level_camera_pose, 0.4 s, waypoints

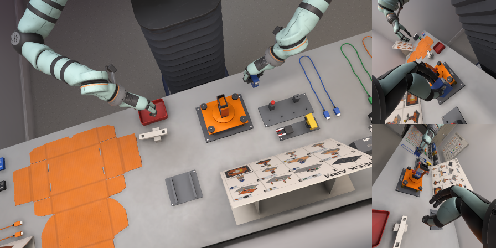R -268 883 371, 0 100 0, 96 0 -29, 32, tips 13 17 105, 21 61 105, 5 62 105. L 92 945 495, 0 100 1, 95 0 33, 15, tips 13 -25 104, 20 -53 105, 6 -52 105. Base. Camera 1124, -14 93 33, 99 15 0
R433721343500600500596500471032t500500500i500500500m500500500 L523736374500600501595500533015t500500500i500500500m500500500 B500500500

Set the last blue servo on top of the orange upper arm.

Ri500499500 L502723359500600500596500528000t501484494i499507498m499508496
